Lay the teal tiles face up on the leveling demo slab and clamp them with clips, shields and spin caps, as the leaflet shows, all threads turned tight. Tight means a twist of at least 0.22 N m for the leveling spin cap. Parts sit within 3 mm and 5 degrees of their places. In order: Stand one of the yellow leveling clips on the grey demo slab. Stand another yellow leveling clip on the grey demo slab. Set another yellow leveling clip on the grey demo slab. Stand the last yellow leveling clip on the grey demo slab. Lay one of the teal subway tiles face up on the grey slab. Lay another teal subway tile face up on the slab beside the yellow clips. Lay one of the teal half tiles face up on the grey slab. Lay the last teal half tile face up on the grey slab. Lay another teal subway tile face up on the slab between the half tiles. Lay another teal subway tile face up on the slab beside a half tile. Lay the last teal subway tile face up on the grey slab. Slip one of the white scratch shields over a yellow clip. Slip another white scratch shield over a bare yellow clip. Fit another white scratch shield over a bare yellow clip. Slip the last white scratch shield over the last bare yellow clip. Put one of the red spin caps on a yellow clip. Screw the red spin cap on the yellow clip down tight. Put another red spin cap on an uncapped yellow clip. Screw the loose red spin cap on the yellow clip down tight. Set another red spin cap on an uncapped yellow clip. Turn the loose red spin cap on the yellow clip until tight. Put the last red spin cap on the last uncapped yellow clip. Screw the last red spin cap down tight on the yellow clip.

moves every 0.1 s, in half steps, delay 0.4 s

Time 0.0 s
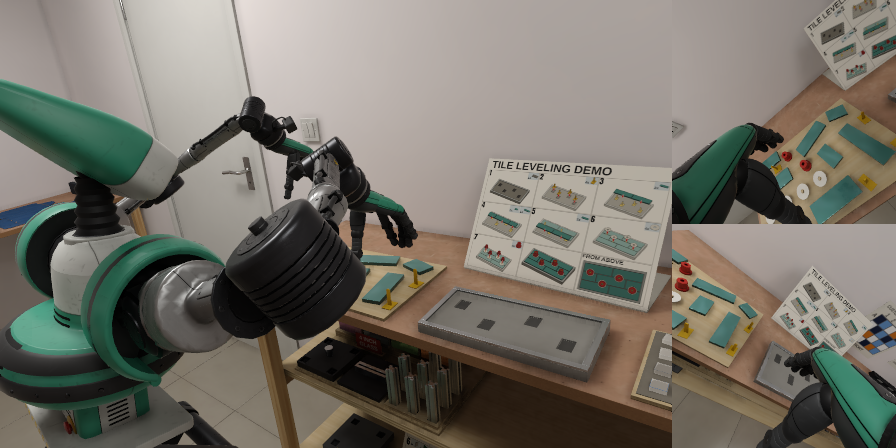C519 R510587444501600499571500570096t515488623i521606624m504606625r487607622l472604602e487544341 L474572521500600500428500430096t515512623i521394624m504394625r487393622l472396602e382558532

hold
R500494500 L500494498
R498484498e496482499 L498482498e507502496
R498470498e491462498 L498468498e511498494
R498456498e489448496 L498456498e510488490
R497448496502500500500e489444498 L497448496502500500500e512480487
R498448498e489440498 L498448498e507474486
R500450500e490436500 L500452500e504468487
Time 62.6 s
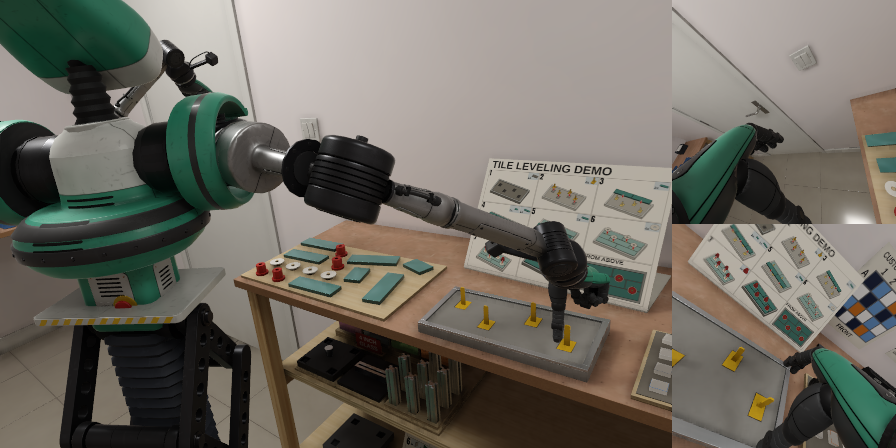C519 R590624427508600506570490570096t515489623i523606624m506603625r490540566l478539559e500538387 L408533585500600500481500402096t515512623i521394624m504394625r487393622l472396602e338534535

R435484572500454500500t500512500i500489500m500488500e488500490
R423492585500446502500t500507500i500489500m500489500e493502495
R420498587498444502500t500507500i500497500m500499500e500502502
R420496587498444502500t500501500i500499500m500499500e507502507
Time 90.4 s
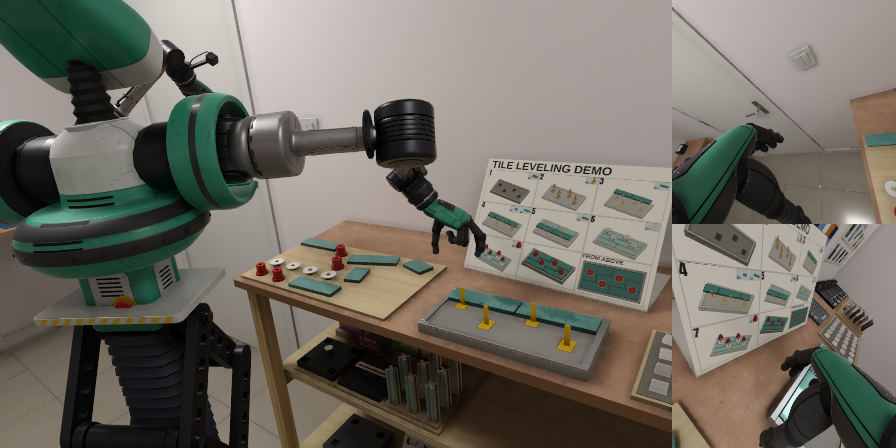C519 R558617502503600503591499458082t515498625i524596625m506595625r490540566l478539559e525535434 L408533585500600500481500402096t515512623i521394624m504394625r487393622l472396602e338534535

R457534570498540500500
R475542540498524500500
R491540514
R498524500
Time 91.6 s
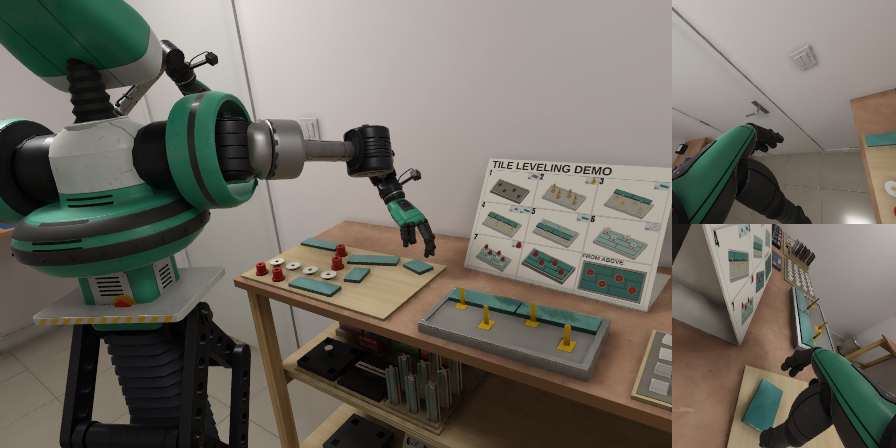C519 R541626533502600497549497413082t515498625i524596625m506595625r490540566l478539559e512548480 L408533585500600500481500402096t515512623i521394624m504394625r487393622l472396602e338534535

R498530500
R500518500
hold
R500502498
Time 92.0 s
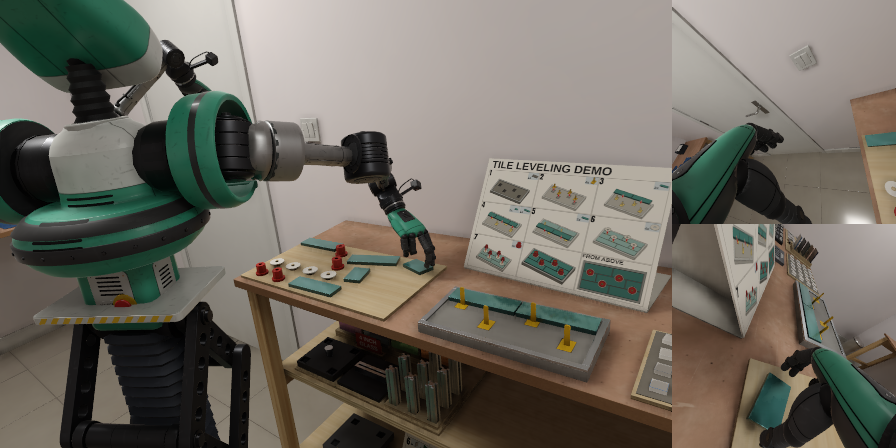C519 R541634533502600497549497413082t515498625i524596625m506595625r490540566l478539559e510551482 L408533585500600500481500402096t515512623i521394624m504394625r487393622l472396602e338534535

Rt500502500i500496500m500497500
Rt500504500i500494500m500495500
Rt500505500i500494500m500495500
Rt500505500i500494500m500495500
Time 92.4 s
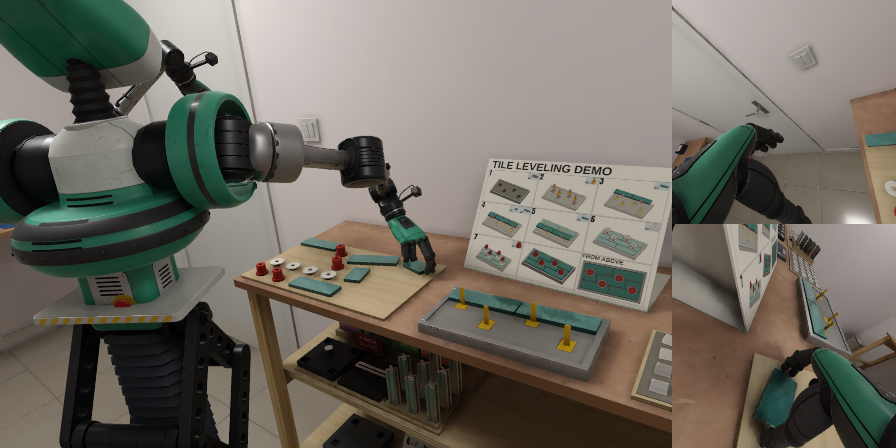C519 R541638533502600498549497413082t515498624i524596625m506595625r490540566l478539559e508553483 L407533585501600500481500402096t515512623i521394624m504394625r487393622l472396602e338533535

Rt500506500i500494500m500495500
Rt500506500i500494500m500495500
Rt500506500i500494500m500495500
Rt500502500i499500500m500495500
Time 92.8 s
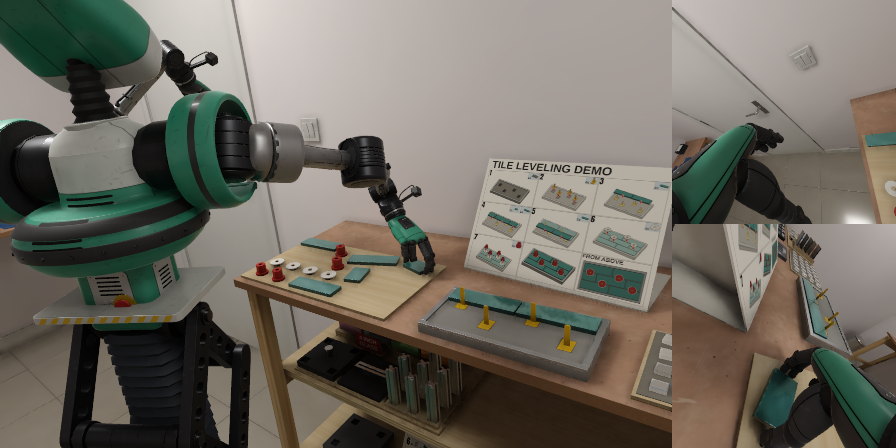C519 R540638533501600498549498413077t515499624i524590625m506591625r490540566l478539559e509553483 L407533585500600500481500402096t515512623i521394624m504394625r487393622l472396602e338534535

Rt500505501i499498500m500499500
Rt501513501i499495500m500497500r500501498l501500499
Rt501520500i500491500m500494499r500500497l501500497
Rt501522500i500490500m500492499
Rr500500497
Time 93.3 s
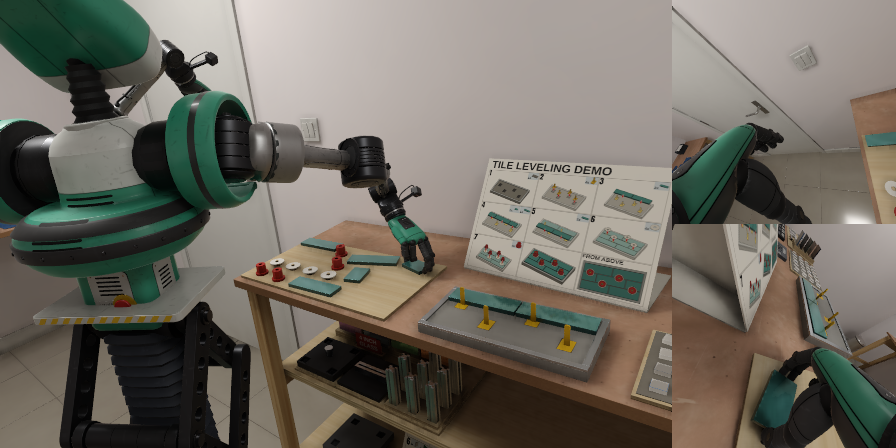C519 R541638533502600498549497413070t515501624i524585625m506586625r490540566l478539559e508553483 L407533585500600500481500402096t515512623i521394624m504394625r487393622l472396602e338534535

R502490498m500492499r500500497l500500498
R502480498l501500498
R500472500r500500497l500501498
R500472500l500501498
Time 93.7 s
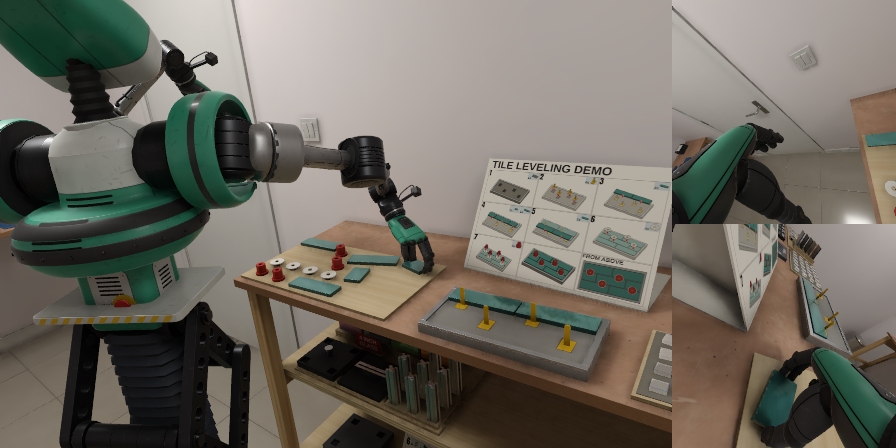C519 R540638533501600498550498413068t515502624i524585625m506585625r490540563l479540557e509553483 L407533585501600500481500402096t515512623i521394624m504394625r487393622l472396602e338534535

R500480500
Rr500501498l500501498
hold
hold
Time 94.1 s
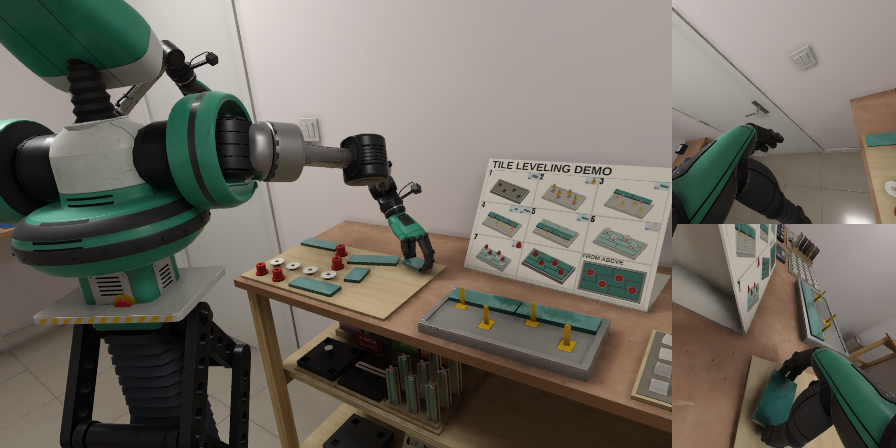C519 R541635533502600498549497413067t515503624i524585625m506585625r490540560l479540555e510552482 L408533585500600500481500402096t515512623i521394624m504394625r487393622l472396602e338534535

R500470498r500501498l500501498
R499442494
R505428473502496500500
R509438445502492500500r499502499
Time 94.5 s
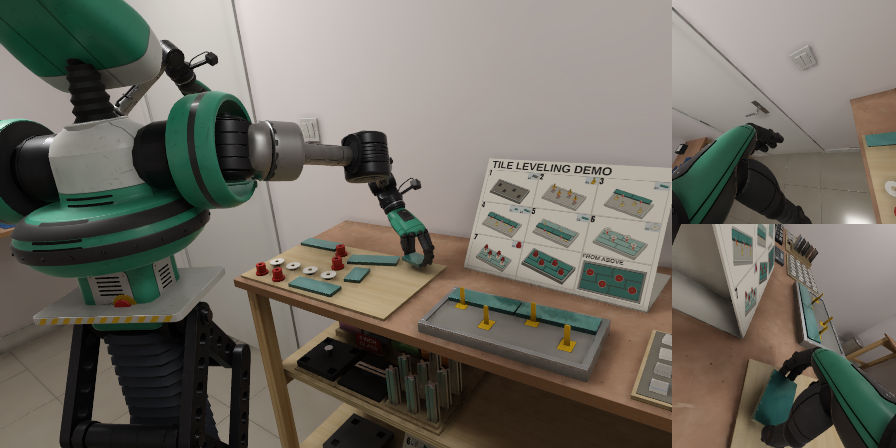C519 R541633533502600497549497413067t515503624i524585625m506585625r490541558l478541552e510551481 L407533585500600500481500402096t515512623i521394624m504394625r487393622l472396602e338534535

R515458413502488502500
R518478396502484502500
R520492386502484502500
R520498384500484502500
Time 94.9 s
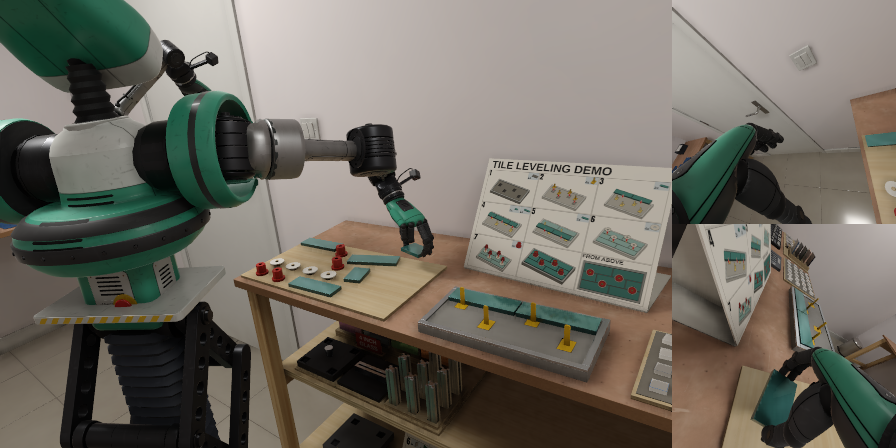C519 R541624531502600498550497414067t515503624i524585625m506585625r490542556l478542551e515546476 L408533585500600500481500402096t515512623i521394624m504394625r487393622l472396602e338534535

R518500386500482502500
R518500386502482502500
R518500386502484502500
R518504386500484502500e484468391
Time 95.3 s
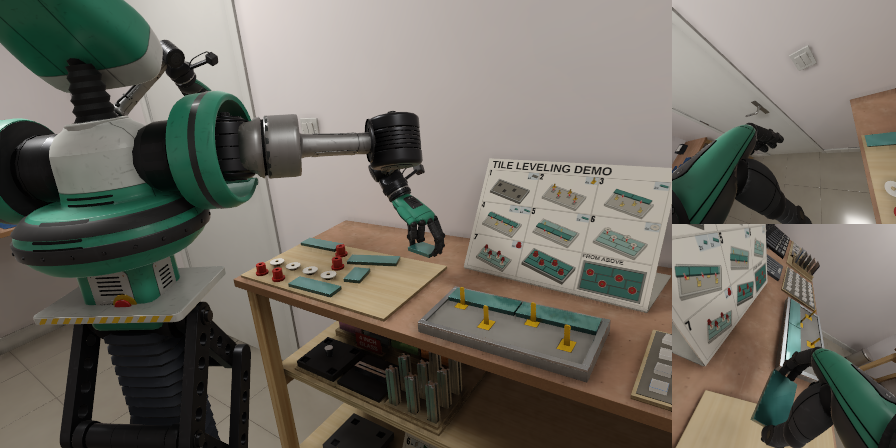C519 R544618512502600500559499419067t515503624i524585625m506585625r490543555l478542551e524540454 L408533585500600500481500402096t515512623i521394624m504394625r487393622l472396602e338534535

R517510391500484502500e476472401
R517518401502486502500e473474414
R512530428502490502500
R506544458500494502500
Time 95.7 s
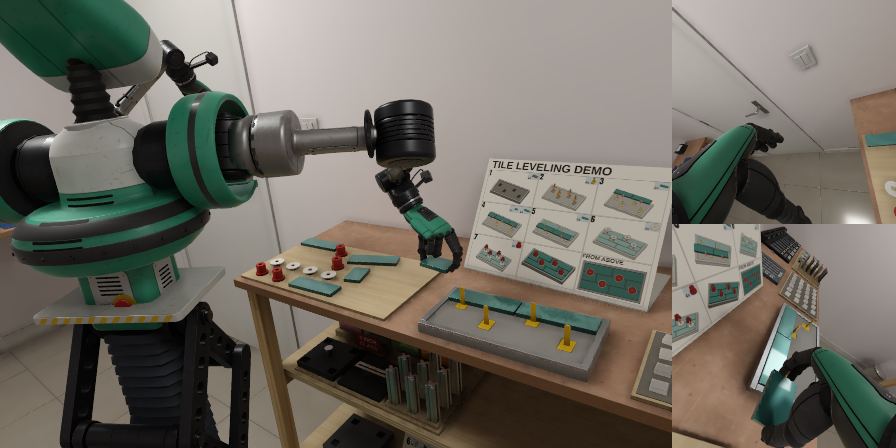C519 R547619488500600502568501427067t515503624i524585625m506585625r490543556l478542551e524533430 L408533585501600500481500402096t515512623i521394624m504394625r487393622l472396602e338534535

R503550483498498502500
R501546496498500502500
R500528502
R500510500
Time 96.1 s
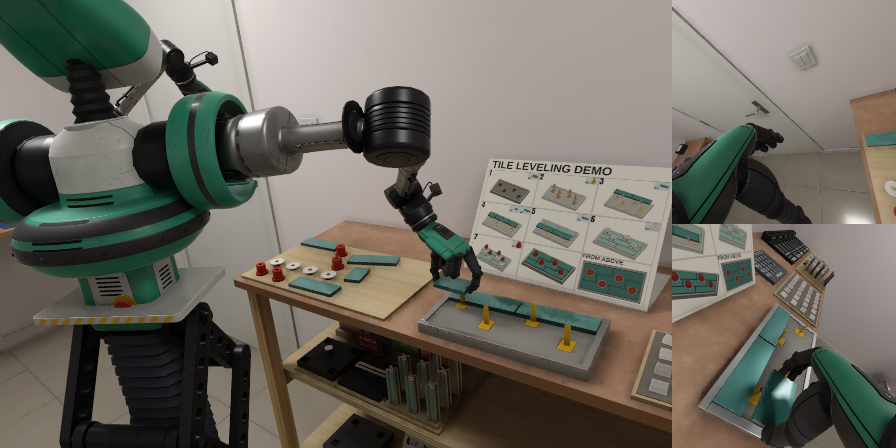C519 R550622468499600503575503434067t515503624i524585625m506586625r490543556l478542551e519528414 L408533585501600500481500402096t515512623i521394624m504394625r487393622l472396602e338534535

hold
hold
R503500504
R508502509498500500500
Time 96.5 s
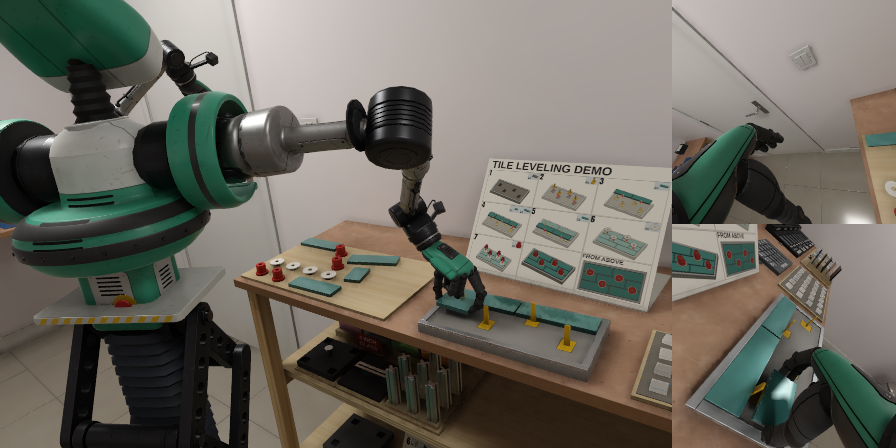C519 R551631466497600502576504435067t515503624i524585625m506585625r490543556l478542551e521529417 L408533585500600500481500402096t515512623i521394624m504394625r487393622l472396602e338534535

R508502509
R505502503
R500506500
R498510498
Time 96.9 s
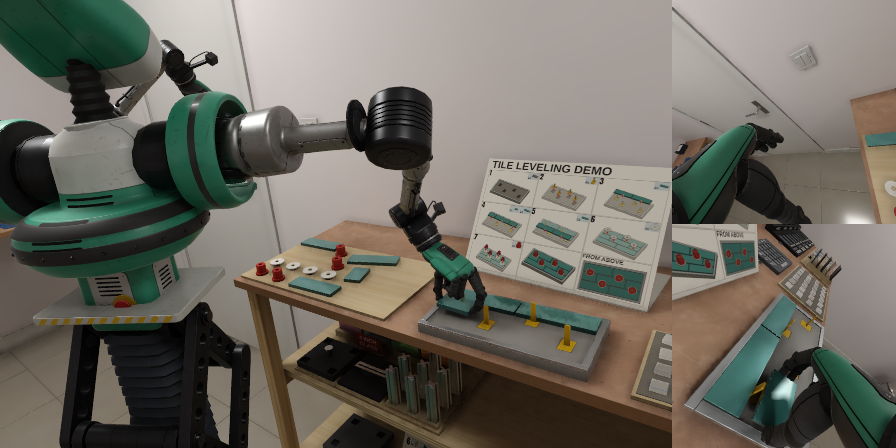C519 R551631466497600503576504435067t515503624i524585625m506585625r490543556l478542551e521529417 L407533585500600500481500402096t515512623i521394624m504394625r487393622l472396602e338534535

R498508500
R496506503
hold
Rt500515500i499492500m500494500
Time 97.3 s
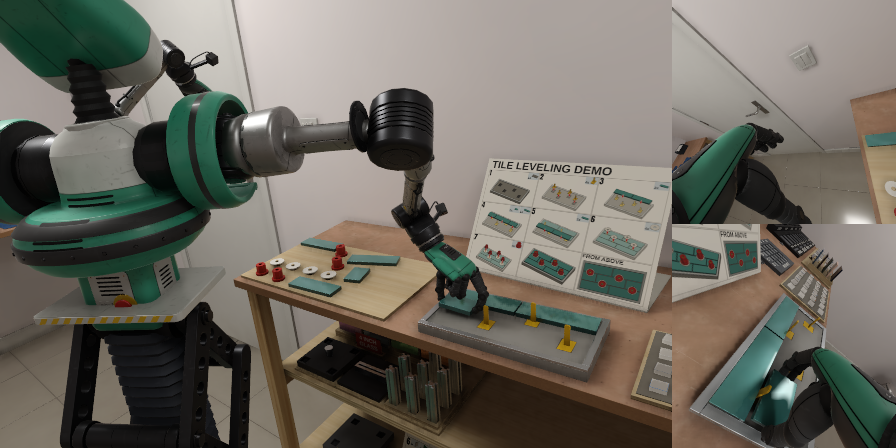C519 R552633467497600502576503435067t515503624i524585625m506585625r490543556l478542551e521530419 L408533585500600500481500402096t515512623i521394624m504394625r487393622l472396602e338534535

Rt500505500i500497500m500498500
Rt500499500i500501500m500501500
Rt500499500i500501500
Rt500498500i500502500m500502500
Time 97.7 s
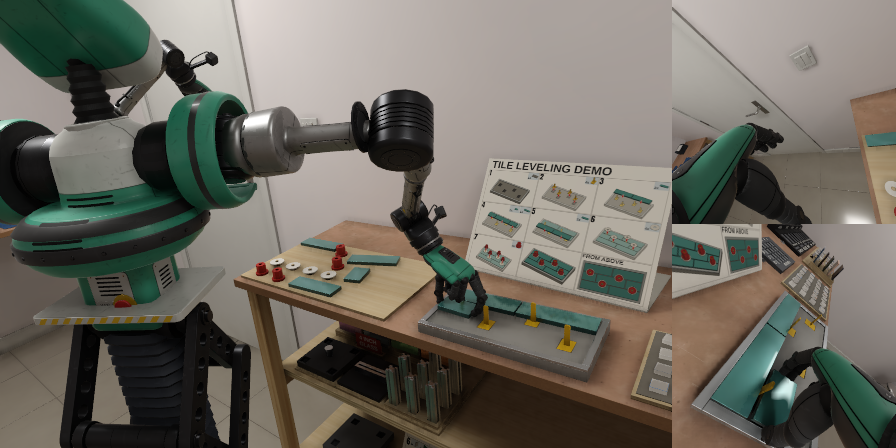C519 R551634468497600502576503435067t515503624i524585625m506585625r490543556l478542551e522530420 L408533585500600500481500402096t515512623i521394624m504394625r487393622l472396602e338534535

Rt500498500i500502500m500502500
R500500500t500496500i500504500m500504500
Rt500498500i500506500m500506500r500498504l500498503
Rt500501500l500499503
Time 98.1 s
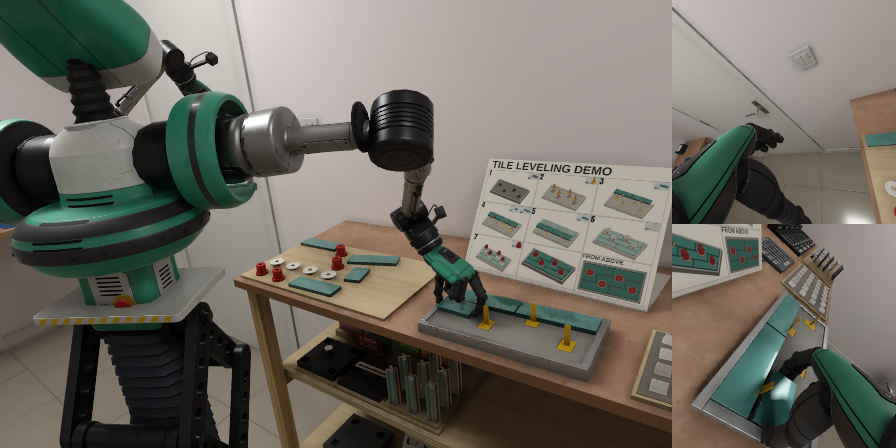C519 R551634468497600502576503435071t515501624i524587626m506587625r490543556l478542551e522530420 L408533585500600500481500402096t515512623i521394624m504394625r487393622l472396602e338534535

Rr500498507l501498506
Rl501499503
Rr500500503
Rr500500502l500500502
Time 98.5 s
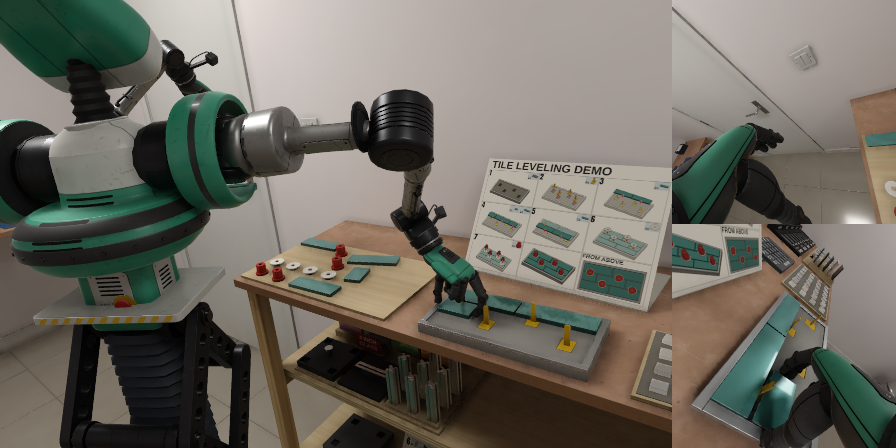C519 R551634468497600502576503435078t515498624i524591626m506591625r490543556l478542551e522530420 L408533585500600500481500402096t515512623i521394624m504394625r487393622l472396602e338534535

Rr500500502
hold
R500494500r500500502l500500502
R500470500
